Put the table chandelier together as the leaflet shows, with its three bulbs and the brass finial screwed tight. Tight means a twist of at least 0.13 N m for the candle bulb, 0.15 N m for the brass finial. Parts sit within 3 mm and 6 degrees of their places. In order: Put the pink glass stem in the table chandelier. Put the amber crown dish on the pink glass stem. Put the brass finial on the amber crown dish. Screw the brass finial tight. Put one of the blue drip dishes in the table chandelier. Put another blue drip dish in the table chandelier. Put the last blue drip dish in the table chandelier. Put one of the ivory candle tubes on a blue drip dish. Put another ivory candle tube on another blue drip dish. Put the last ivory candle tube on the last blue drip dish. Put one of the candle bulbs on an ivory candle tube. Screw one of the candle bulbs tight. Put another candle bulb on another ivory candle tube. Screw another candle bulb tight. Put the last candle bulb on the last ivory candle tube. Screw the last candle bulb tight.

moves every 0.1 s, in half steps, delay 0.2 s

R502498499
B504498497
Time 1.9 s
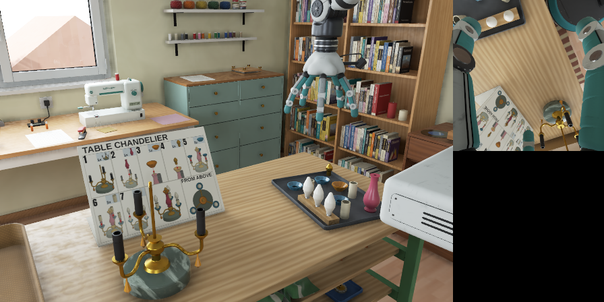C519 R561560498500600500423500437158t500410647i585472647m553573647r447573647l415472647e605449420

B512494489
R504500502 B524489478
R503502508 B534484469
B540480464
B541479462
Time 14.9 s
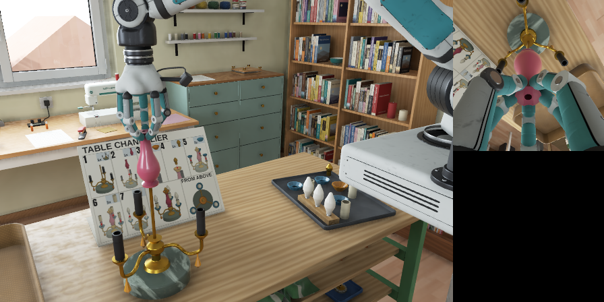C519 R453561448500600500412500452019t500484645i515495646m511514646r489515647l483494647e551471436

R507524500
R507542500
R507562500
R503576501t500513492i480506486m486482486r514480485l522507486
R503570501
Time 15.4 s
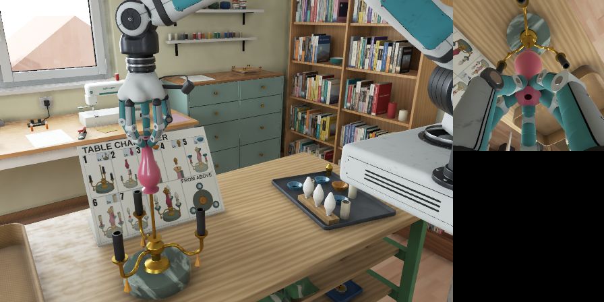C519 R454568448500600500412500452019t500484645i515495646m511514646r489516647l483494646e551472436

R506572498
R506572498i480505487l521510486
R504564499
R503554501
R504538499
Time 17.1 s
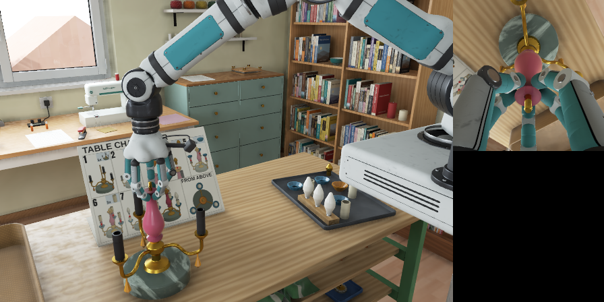C519 R453598448500600500412500452026t500480646i518495646m513515646r487518647l480492647e542483437

Rt500498501i504498501
Rm500501501
hold
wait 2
R504478499t500496500i503499500m502503500r498503501l497499500
R504456499t500493500i506498500m504506500r496506501l493498500
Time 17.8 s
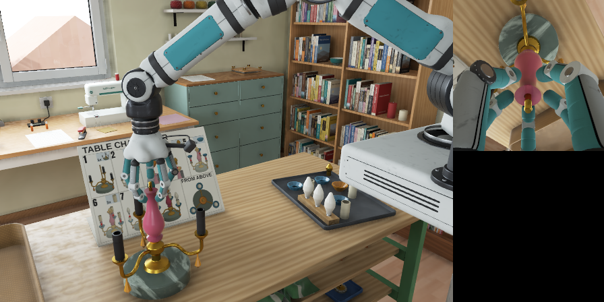C519 R453598448500600500412500452040t500472647i527491647m517523647r484522646l474491647e542483437

R511434505t500490500i509497500m506508500r494508500l491497500
R522428514t500489500i510497500m506509500r493509500l489496500
R549442537t500491500i509497500m505508500r494508500l491497500
R575470558
R588496569500498500500
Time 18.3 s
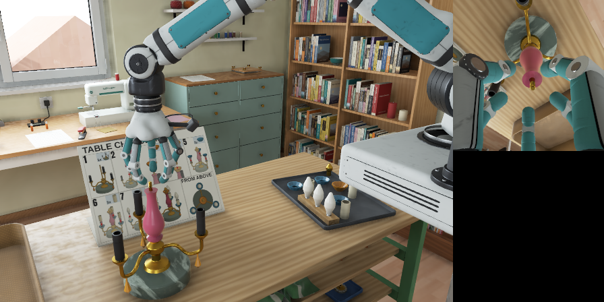C519 R456584451499600500412500452062t500460647i536488647m523531647r477531647l464488647e546477437

R589512570500496500500m501501500r500501500
R588520569
R587524567501498497500
R587526567502498499500
R588526566502496499500
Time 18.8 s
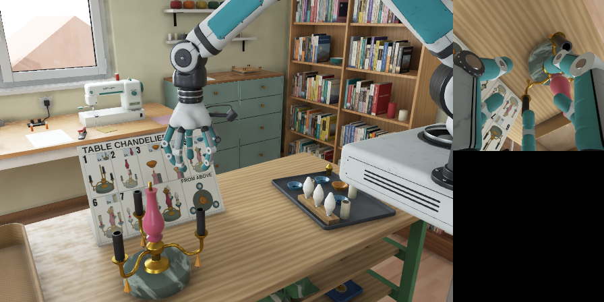C519 R479586469499600500413499450070t500457647i541487647m525535647r475535647l459487647e559466444

R588524566
R587526567500498500500
R588526569500498500500
R588528569502496499500
R587526567
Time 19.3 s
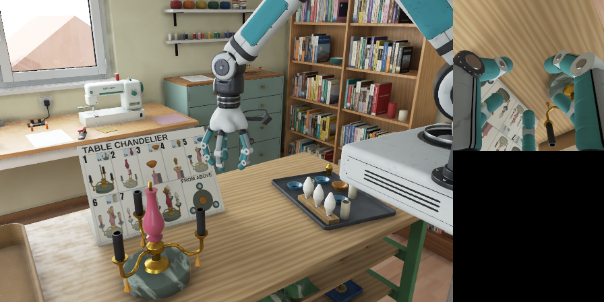C519 R501593487499600500415499448070t500457647i541487647m525535647r475535647l459487647e568462451

R587526567502498499500
R587526567500498500500
R587526567500496500500
R587526567
R587528567502498499500
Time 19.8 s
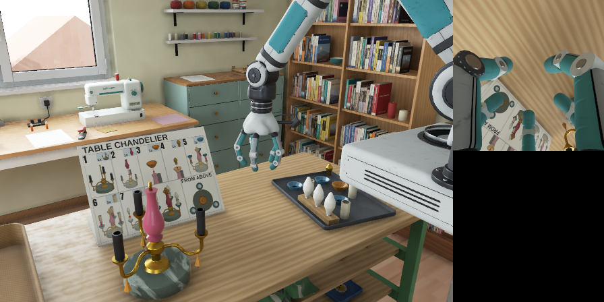C519 R524601505500600500416499446070t500457647i541487647m525535647r475535647l459487647e574461461

R587528567502498499500
R587526567502496499500
R587526567
R588526569502498499500
R588526569502498499500
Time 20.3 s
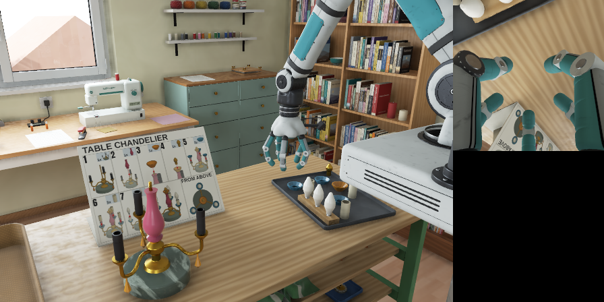C519 R546609523500600500418500443070t500457647i541487647m525535647r475535647l459487647e581464472

R587526567502498499500
R587526567502496499500
R587528567
R587528567500498500500
R587528567500498500500
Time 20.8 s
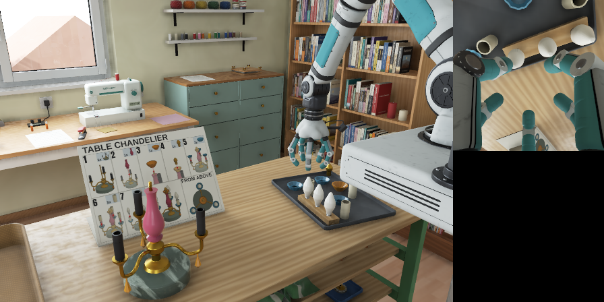C519 R569616542500600500419500441070t500457647i541487647m525535647r475535647l459487647e590470485

R585530565502498499500
R583534565502496499500
R580540564
R578546561503498501500
R564554548503498501500
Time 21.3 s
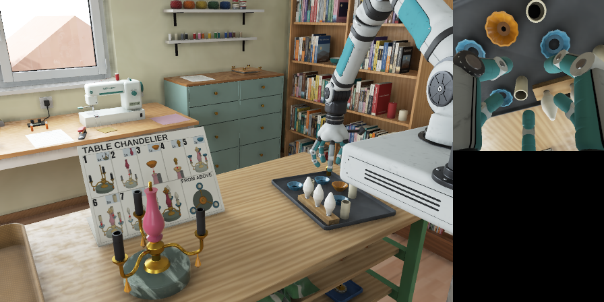C519 R591625560500600499421499439070t500457647i541487647m525535647r475535647l459487647e601480498

R545556535502498499500
R524548518502498499500
R510536508502498499500
R503520501
hold
